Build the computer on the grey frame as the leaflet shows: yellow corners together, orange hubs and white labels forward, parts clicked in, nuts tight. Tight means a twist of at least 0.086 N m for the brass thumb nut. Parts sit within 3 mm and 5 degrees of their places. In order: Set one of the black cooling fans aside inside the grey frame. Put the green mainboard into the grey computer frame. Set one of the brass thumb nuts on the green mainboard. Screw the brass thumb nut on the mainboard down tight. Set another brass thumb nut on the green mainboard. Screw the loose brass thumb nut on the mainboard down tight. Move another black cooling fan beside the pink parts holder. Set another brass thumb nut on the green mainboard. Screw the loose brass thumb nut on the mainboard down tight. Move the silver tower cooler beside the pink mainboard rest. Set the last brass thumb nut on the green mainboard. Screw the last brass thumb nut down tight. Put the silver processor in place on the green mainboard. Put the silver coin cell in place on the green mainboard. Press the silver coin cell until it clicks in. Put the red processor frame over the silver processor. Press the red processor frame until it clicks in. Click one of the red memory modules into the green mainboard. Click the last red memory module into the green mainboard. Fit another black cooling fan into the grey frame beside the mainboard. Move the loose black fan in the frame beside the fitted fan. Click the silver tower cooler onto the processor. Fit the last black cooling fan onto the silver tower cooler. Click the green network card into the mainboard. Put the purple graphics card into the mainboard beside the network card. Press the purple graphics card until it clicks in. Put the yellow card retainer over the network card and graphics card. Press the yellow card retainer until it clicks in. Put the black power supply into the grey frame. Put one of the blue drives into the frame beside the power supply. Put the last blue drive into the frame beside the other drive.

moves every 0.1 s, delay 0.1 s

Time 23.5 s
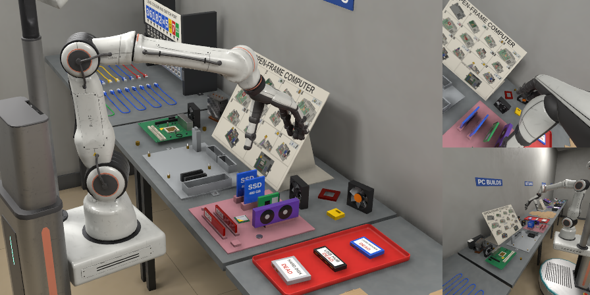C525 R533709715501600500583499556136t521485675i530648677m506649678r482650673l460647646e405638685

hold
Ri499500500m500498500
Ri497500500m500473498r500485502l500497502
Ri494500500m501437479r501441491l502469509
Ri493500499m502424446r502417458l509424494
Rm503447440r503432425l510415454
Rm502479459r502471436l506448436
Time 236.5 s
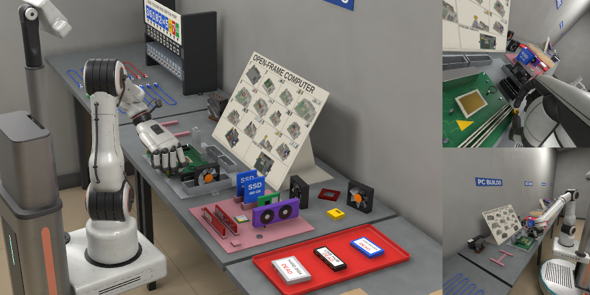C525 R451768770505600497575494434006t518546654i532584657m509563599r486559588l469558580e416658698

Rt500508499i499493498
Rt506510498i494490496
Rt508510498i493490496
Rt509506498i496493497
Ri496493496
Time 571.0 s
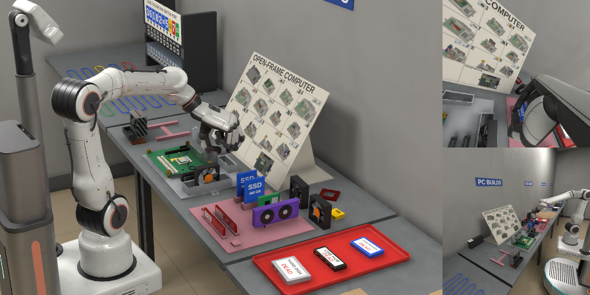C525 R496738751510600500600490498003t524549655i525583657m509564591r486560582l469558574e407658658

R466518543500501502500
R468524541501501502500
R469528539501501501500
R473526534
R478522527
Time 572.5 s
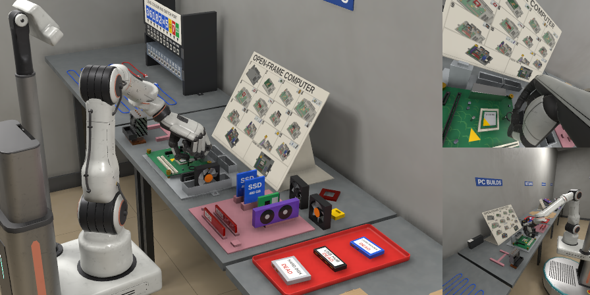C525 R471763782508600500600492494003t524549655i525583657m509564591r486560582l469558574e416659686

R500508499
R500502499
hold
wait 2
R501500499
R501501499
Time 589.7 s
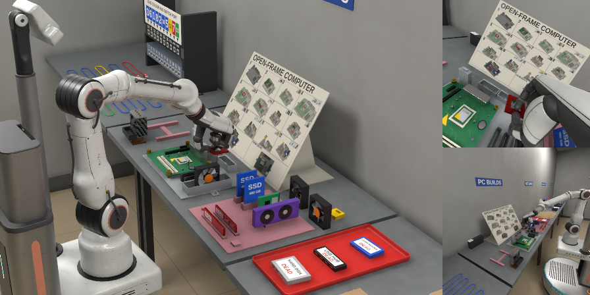C525 R485748774493599515587499548000t524552654i526579657m509563592r486560581l469559574e408658662

R454510532501507501500
R458509529501507501500
R464508525501506501500
R474509517500504501500
R488511508500502501500
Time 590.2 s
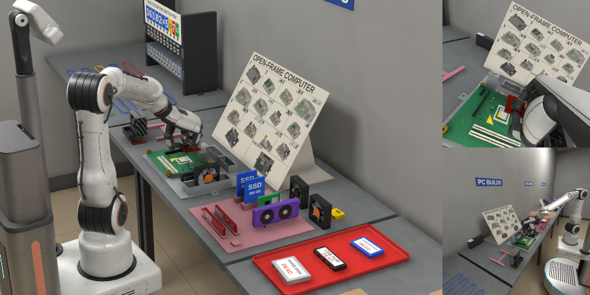C525 R462753791495598517593498536000t524552654i526579657m509563592r486560581l469559574e413657668

R496509502
hold
Rt500503499i500497499r500500501
Rt500502499i500498499m500499502r500499502l501499502
Rm500499503r500499503
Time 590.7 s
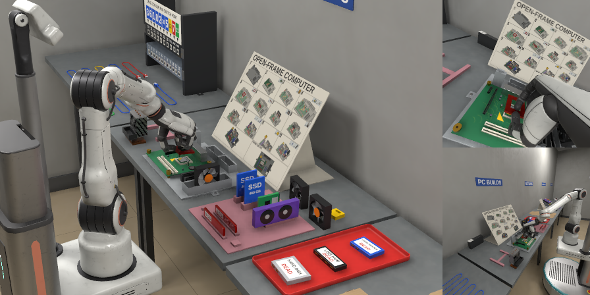C525 R458757793495598517594499534000t524552654i526579657m509563592r486560582l469559574e414657671

Rm500499503l501499502
R501499499m500500503r500500502l500499502
R502499499
hold
hold
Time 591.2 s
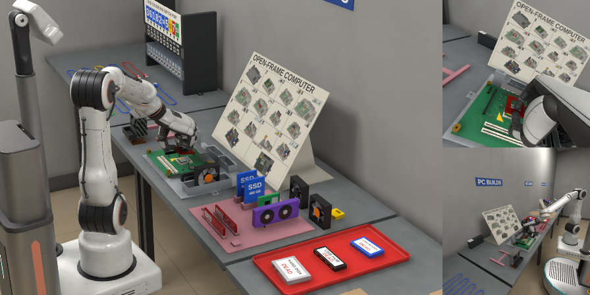C525 R458757793495598517594499535000t524552654i526579657m509562596r486559585l469557578e414657671

R500501498
R500509498500502500500
R500516499500503501500
R500516500500502501500
R500512499
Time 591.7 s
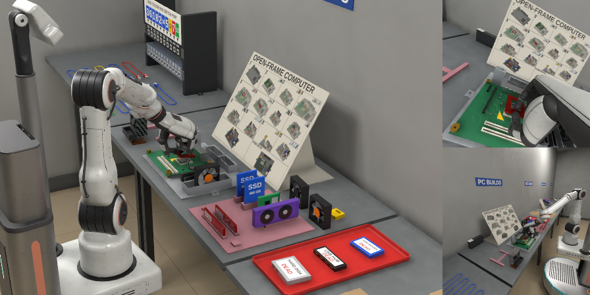C525 R458761793494598517595500532000t524552654i526579657m509562596r486559586l469557578e414657673

R500506499
hold
hold
hold
R500500499
R500501499
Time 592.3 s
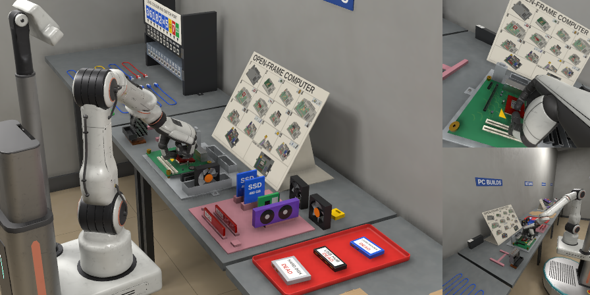C525 R458764793494598517595500532000t524552654i526579657m509562596r486559586l469557578e414657675

R500502499
hold
R500501499
R500501499
R500501499
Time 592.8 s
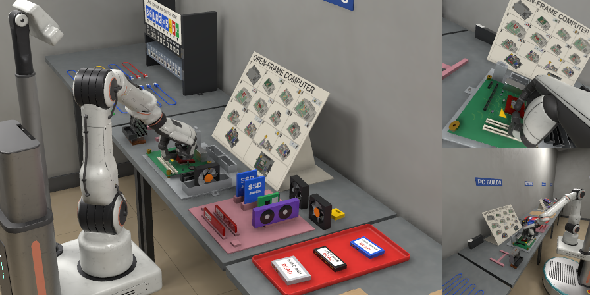C525 R458765793494598517595500532000t524552654i526579657m509562596r486559586l469557578e415657676

R500501499
R501501499
R501501499
hold
R500500499
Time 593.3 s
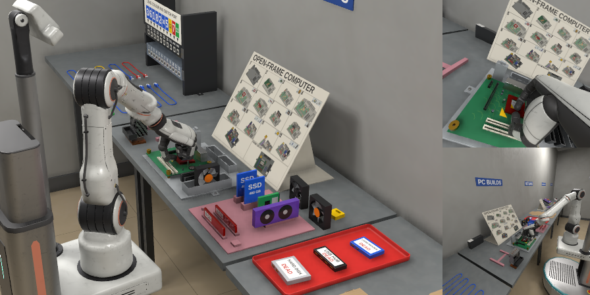C525 R458766793494598517595500532000t524552654i526579656m509562596r486559586l469557578e415657676

hold
hold
Ri500499499m500500501r500499501l501500501
R500499498t501498500i500504500m500500503r500500503l501500502
R499499498t500493501i499509500m499502505r499501505l500500502
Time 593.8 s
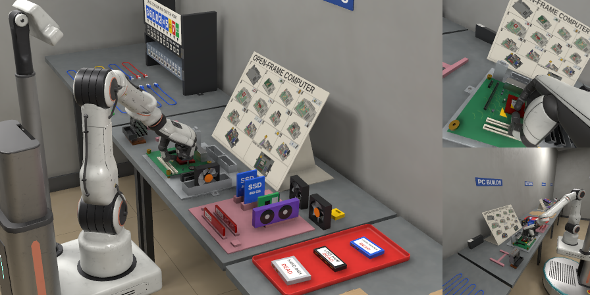C525 R458766793494598517595500532000t524552654i526579656m509562597r486559586l469557578e415657676

Rt500492501i499510501m499502505r499501505l500500502
Rt500494500i498509501m500500503r500500503l500500502
Rm500500502r500499502l501500502
Ri500501500m500499502l501500502
Ri500499500r500499501l501500502
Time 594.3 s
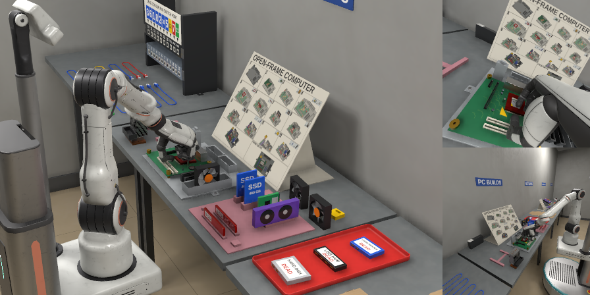C525 R458766793494598517595500532011t524544654i524591657m509563603r486559592l469556582e415657676

R500499499m500499502r500499501
Rr500499501l500499502
Rr500499501
Rm500500501
Rl501500500
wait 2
R500489499
R501480499500502500500
R502483500498512500500
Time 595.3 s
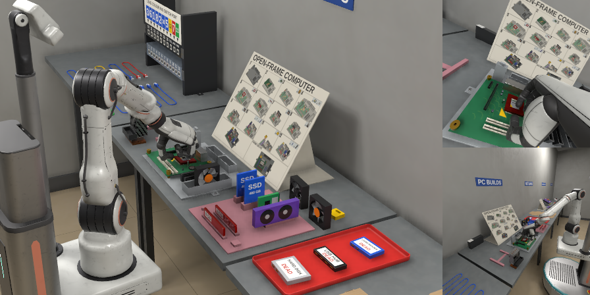C525 R458763793495598518595500531011t524544654i525590657m509562605r486557594l470556584e414657675

R504492502495522501500
R505500503494528501500
R506504503493530501500
R506506503493531501500
R506506503493531501500
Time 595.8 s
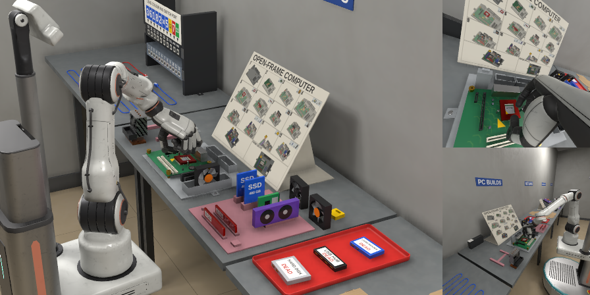C525 R461761794499599510599502486011t524544654i525590657m509562605r486557594l470556584e416659688

R506507503493527501500
R505506502494522501500t500497500i500502499
R503505501496516500500t499493500i499507499
R502504500498509500500t499493500
R501503499499504500500i499504500
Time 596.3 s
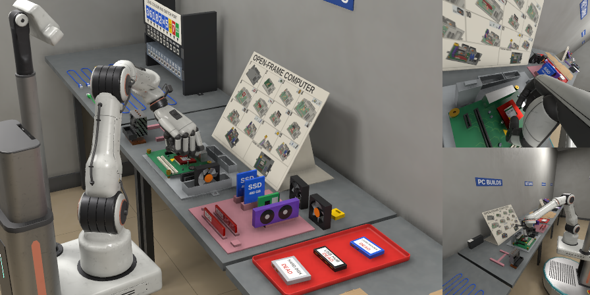C525 R463764795500600501585500447018t524539654i524595656m509562606r486557594l470556584e419667709

hold
hold
hold
R502497502t501508500i501496500
R503496504501500500500
R503497502i501495500
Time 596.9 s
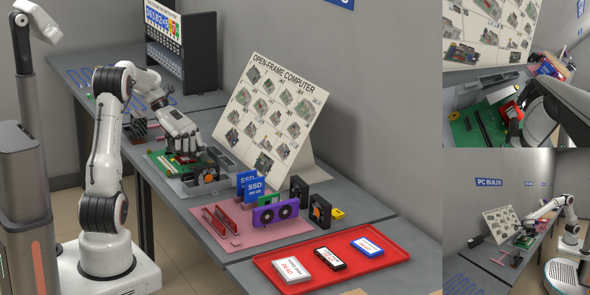C525 R464764796500600501583500445016t524540654i524595656m509562606r486557594l470556584e419668712

Rt500501500i500496500
R500499499i500496500
Rt500500501i500496500
Rt500502500i500495500
Rt500504500i500495500
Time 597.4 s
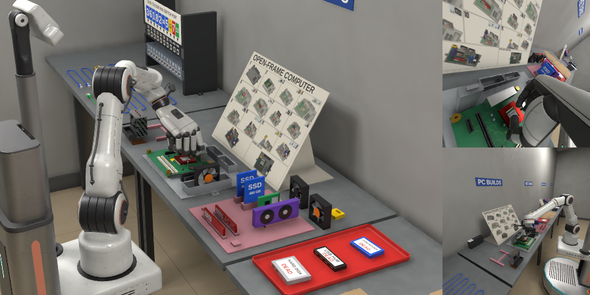C525 R464764796500600501583500445010t524544655i525588656m509562605r486557594l470556584e419668712

Ri501495500
Rt500503500i501495500
Rt500503500i501495500
Rt500503500i500495500
Rt500504500i500495500
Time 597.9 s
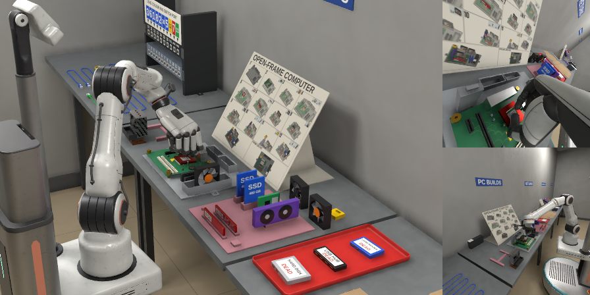C525 R464764796500600501583500445001t524549655i526581657m509562605r486557594l470556584e419668712

Rt500504500i500495500
Rt500504500i501495500
Rt500504500
Rt500505500
R500500499t500505500
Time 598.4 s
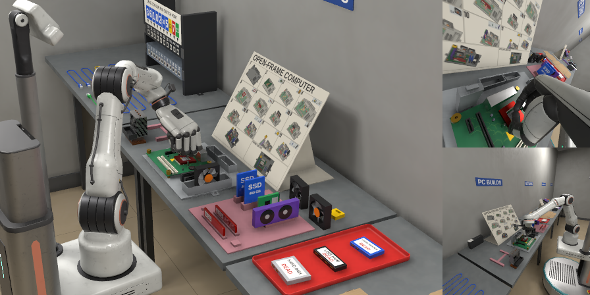C525 R464764796500600501583500445000t524555655i527575657m509562605r486557594l470556584e419668712

R500501499t500500499i500499499
R500501499t500502498i500497498m500500498r500500498l500500498
R500501499m500500495r500500496l500500497
R500502499i500497499r500500496l501500496
R500502499m500500495r500500496l501501497
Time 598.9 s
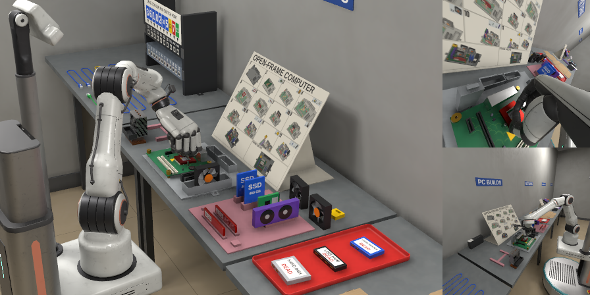C525 R464765796500600501583500445000t524556654i527574656m509562602r486557591l469556582e419668712

R500501499m500500496r500501497l501501497
R500501499r500501497l500501498
R500502499r500501498
hold
R500501499i500498499
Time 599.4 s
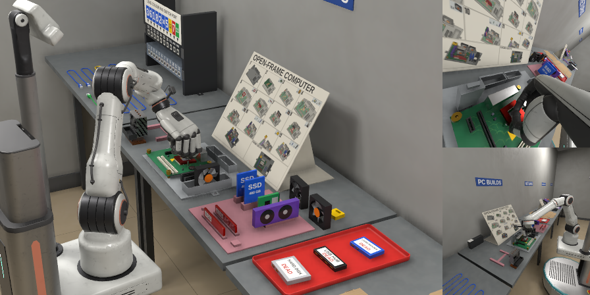C525 R464766796500600501583500445000t524556654i527574657m509562597r486558587l469557578e419668713

R500501499m500500499
R500502499t500502499i500499499
hold
R500501498
R500499499
Rt500501499
hold
